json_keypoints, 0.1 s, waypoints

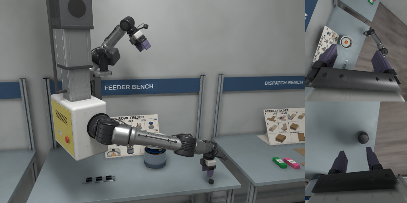R 637 -381 73, 3 3 -100, -42 -91 -4, 52. L 470 45 803, 50 -32 -80, -27 -94 20, 94. Base. Camera -470 -1156 922, 62 73 -29, 77 -64 2
{"right": {"points": [632.6, -384.8, 192.8, 651.8, -348.6, 74.4, 621.4, -414.2, 71.5]}, "left": {"points": [409.6, 83.4, 899.1, 454.7, -8.2, 814.2, 485.3, 99.2, 791.2]}, "base": [0.0, 0.0, 0.000]}

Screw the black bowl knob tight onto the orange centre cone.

{"right": {"points": [644.5, -406.4, 174.9, 661.9, -374.6, 55.0, 627.1, -438.0, 54.9]}, "left": {"points": [409.2, 83.3, 899.6, 454.3, -8.4, 814.7, 485.0, 98.9, 791.6]}, "base": [0.4, -0.3, 0.000]}
